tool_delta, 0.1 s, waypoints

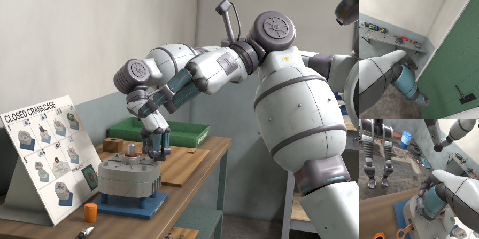R -48 396 1573, 0 100 2, 53 2 -85, 0, tips 24 45 132, 28 70 135, 9 54 90. L -34 148 998, -78 61 14, 14 -4 99, 68, tips 21 2 153, 21 -118 155, 9 -54 93. Base. Camera 1380, 1 17 99, 100 -7 0

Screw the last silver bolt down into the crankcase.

R501498500498499555500t502513493i502486492m500500496 L499500501500500500499t500499500i500501501m500500500 B500500500
